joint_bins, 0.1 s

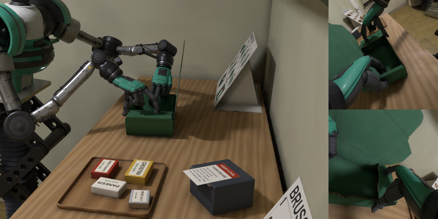R joints 21 13 -30 124 -14 -93 38, 490 -107 77, 22 -6 -97, 96 -16 23, 96, tips 16 -14 122, 23 106 124, 6 106 125, -10 40 66, -21 39 59. L joints 58 36 -50 84 92 -80 -44, 496 95 48, -17 -4 -99, -14 99 -1, 20, tips 15 -26 125, 24 -60 125, 6 -62 125, -10 -43 57, -21 -40 55. Torso joints 269. Base. Camera 770 -1414 533, -14 94 -32, 99 16 2

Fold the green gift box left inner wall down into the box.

128 128 128 128 128 128 128 238 128 128 128 128 128 128 128 128 128 128 128 128 128 128 128 125 133 130 137 125 133 126 45 128 128 128 128 127 128 128 128 128 128 128 129 128 128 129 128 128 128 128
